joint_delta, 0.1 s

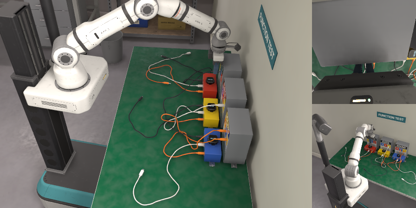R joints -22 57 63 0 60 14, 705 263 125, 1 0 -100, 14 -99 0, 9. Torso joints 540. Base. Camera 719 -1058 1090, -17 71 -68, 97 23 0

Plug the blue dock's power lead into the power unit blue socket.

R502507486502506497491 B500500500
